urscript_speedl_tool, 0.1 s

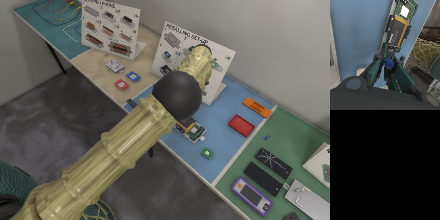R 82 767 628, -33 88 -34, -62 -47 -63, 8. Base. Camera 856, -1 81 58, 100 1 0

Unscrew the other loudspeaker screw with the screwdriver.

speedl(in_tool([0.002, -0.003, 0.014, 0.00, 0.00, 0.00]), a=5)
rq_move(242)
set_base([0.000, 0.000, 0.00])
